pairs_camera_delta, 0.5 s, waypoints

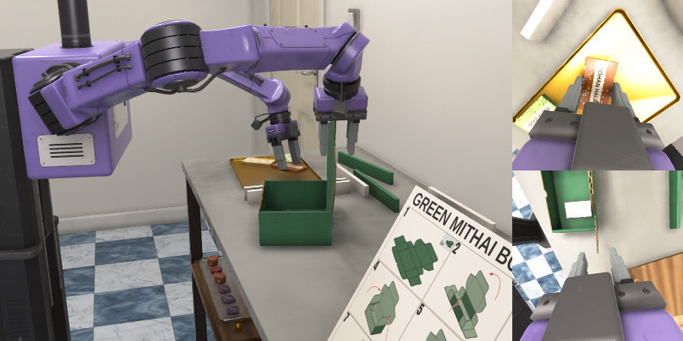R 159 -46 1255, 1 83 56, 100 -4 4, 43. L 99 -21 1885, 21 97 10, -69 22 -69, 55. Base. Camera 539, -3 -96 -27

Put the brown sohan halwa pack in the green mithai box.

R: position x=+0 y=+0 z=+0 | L: position x=-7 y=-40 z=-108 rotation rx=-0.2 ry=-10.6 rz=-3.3 grip=-3 | base forward=+0 left=+0 turn_left=+0.0
